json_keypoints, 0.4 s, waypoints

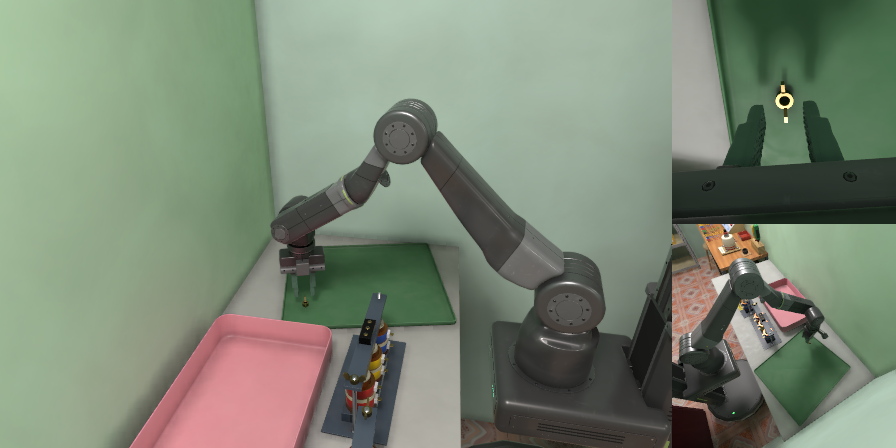R 637 -153 49, 0 0 -100, -95 -32 0, 31. Base. Camera 313 818 795, 21 -86 -48, -97 -22 -3
{"arm": {"points": [637.3, -152.6, 169.3, 661.3, -144.5, 49.3, 613.1, -161.0, 49.4]}, "base": [0.0, 0.0, 0.000]}

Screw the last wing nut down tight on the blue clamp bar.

{"arm": {"points": [637.0, -151.4, 147.0, 661.1, -143.2, 27.0, 612.8, -159.8, 27.0]}}
